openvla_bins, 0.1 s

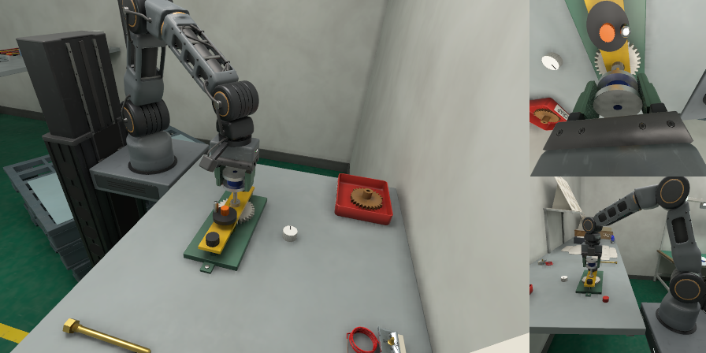R -69 9 676, -6 84 53, -97 -18 19, 57. Base. Camera 482, 5 -85 -53

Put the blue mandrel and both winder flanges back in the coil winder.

128 130 129 128 128 128 129 128 128 128
